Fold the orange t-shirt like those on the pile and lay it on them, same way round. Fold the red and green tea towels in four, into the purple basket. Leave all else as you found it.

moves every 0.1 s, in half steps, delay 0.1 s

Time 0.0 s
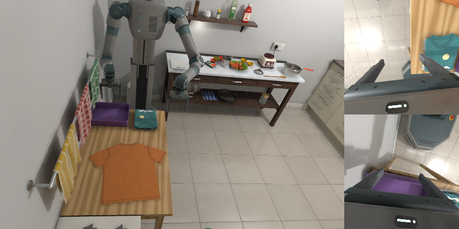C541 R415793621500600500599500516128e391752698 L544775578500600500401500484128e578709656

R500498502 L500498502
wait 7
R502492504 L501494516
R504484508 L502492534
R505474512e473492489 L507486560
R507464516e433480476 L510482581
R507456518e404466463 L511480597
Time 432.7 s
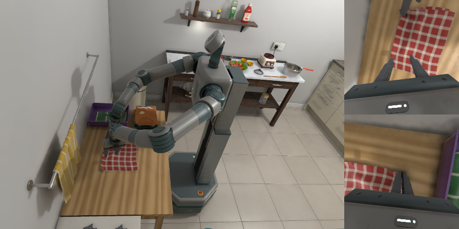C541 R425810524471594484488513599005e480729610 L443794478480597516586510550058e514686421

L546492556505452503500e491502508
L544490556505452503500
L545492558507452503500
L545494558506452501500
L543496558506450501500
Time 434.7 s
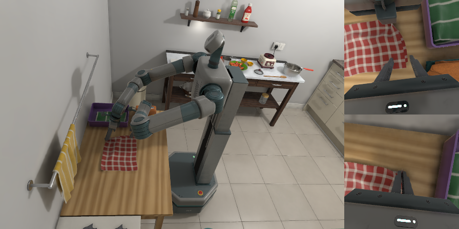C541 R425810524471594484488513599005e479729610 L466803534468595493489503599058e489710459

hold
hold
L493508497
L484516493502500500500
L482526492502500498500
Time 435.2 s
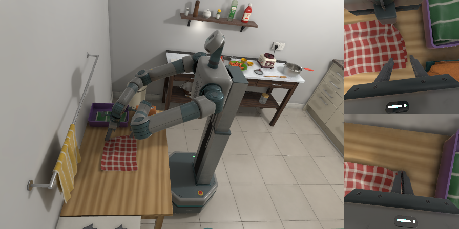C541 R425810524471594484488513599005e479729610 L466803534468595493488503599058e489710459

L482528494
L487530497
L489530498
L494520501
L498510500
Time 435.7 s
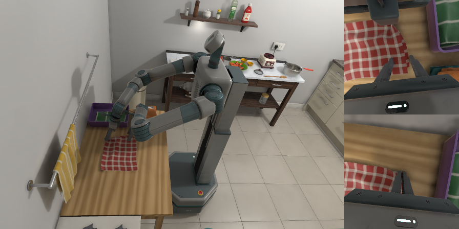C541 R425810524471594484488513599005e479729610 L462810533470595494488503599058e491713459

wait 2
L502498502
hold
L502500502
L500502502
L500504500
L500504500
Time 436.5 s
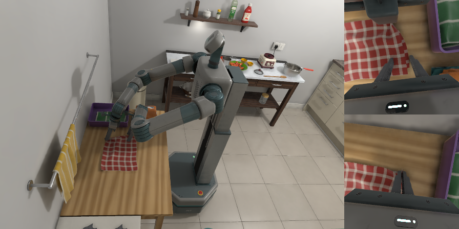C541 R425810524471594484488513599005e479729610 L462811533469595494488503599058e491715459

L500506500
L500506500
L498508500
L500506500
hold
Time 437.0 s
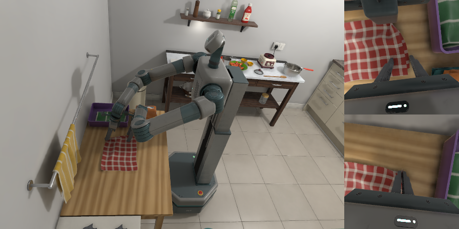C541 R425810524471594484488513599005e480729610 L461811533469595494488503599058e491715459

L500504500
hold
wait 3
L500504500500500500497
hold
L502504500500500500497
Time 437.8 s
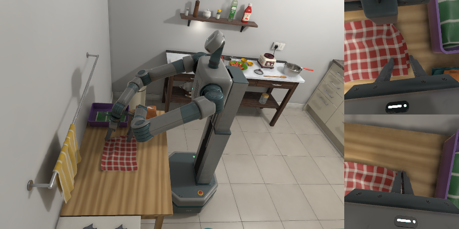C541 R425810524471594484488513599005e480729610 L461811532470595494488503599055e491715459

L502504498
L502504498500500500497
hold
L502504498500500500497
L501504496
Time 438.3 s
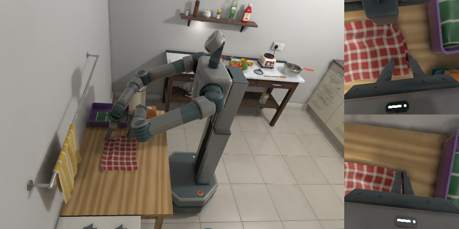C541 R425810524471594484488513599005e480729610 L461811532470595493488503599047e491715459

L501504496500500500497
hold
L504504497500500500497
hold
L504504497500500500497
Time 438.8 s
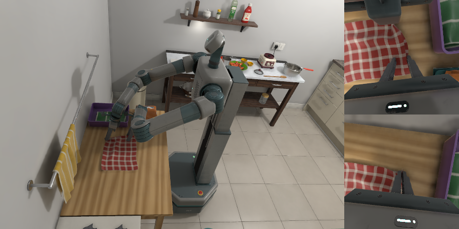C541 R425810524471594484488513599005e480729610 L461811531470595493488504599040e491715459

hold
L502506498500500500497
L504506497
L504504497500500500497
hold
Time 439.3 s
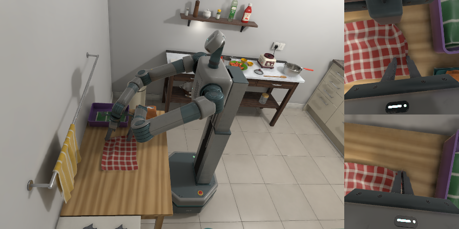C541 R425810524471594484488513599005e479729610 L461811531470595492488504599032e491715458

L504504497500500500497
L503506495
L504506497500500500497
hold
L504504497498502500497
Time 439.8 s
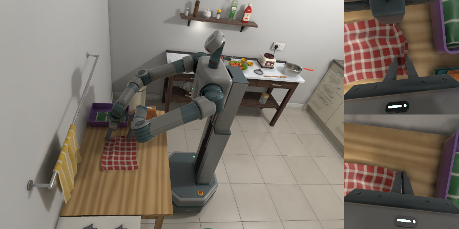C541 R425810524471594484488513599005e480729610 L461811530470595492488504599026e491715458

hold
L502506498500500500497
L504506497500500498500
L504506497500500498497
L503504495
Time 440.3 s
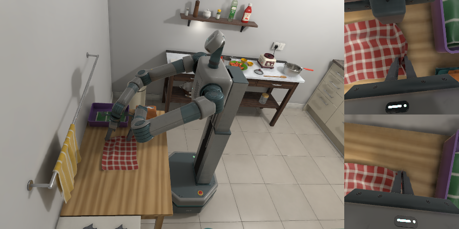C541 R425810524471594484488513599005e480729610 L461811530470595491488505599018e491715458

L502504498498500500497
L501506496
L504504497498500500497
L503504495
L504506497500500500497
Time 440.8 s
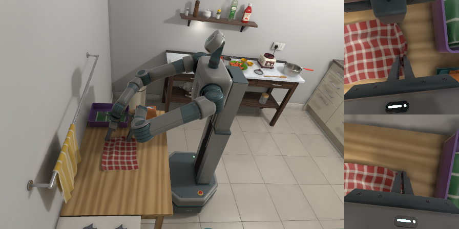C541 R425810524471594484488513599005e480729610 L462811529470595490488506599013e491714458

L503506495498500500500
hold
L503504495498500498500
L503506495
L503506495498500498500
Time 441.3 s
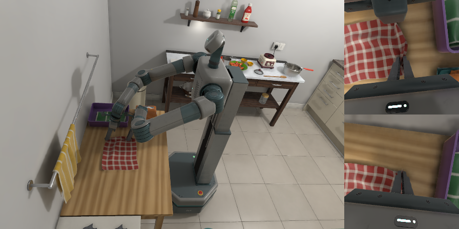C541 R425810524471594484488513599005e480729610 L462811529470595490488507599012e491714458

L503504495
L503504493
hold
L503506493500500500497
hold
hold
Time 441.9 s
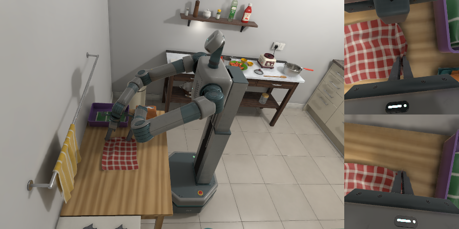C541 R425810524471594484488513599005e480729610 L461811528470595489489507599009e491714458

hold
hold
hold
L504504497498500498495
L504504497498500498495
hold
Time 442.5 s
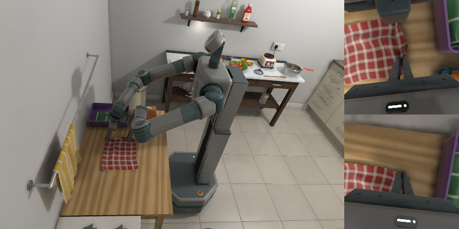C541 R425810524471594484488513599005e480729610 L462811528470595489489507599006e491714458

hold
hold
L504502499
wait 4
R502490500502500500500 L504494499502500502500
R504478499 L504482497
R503462495502500502500 L502464498503498504500
